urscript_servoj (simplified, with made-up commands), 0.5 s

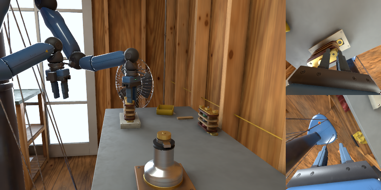R joints -47 -31 144 0 -109 163, 198 -89 1033, 6 6 -100, 90 -43 3, 38. L joints -29 26 76 0 -102 167, 526 -28 990, 0 0 -100, -67 -74 0, 24. Torso joints 831. Base. Camera 441 -1072 1227, 13 97 -20, 99 -14 0
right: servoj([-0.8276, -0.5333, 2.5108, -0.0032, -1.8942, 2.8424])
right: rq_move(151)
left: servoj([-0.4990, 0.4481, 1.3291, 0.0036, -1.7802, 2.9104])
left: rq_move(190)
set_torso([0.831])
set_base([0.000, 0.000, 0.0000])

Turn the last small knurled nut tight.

left: servoj([-0.5021, 0.4480, 1.3280, -0.0030, -1.7773, 2.6429])
left: rq_move(206)
set_base([0.000, 0.000, 0.0002])
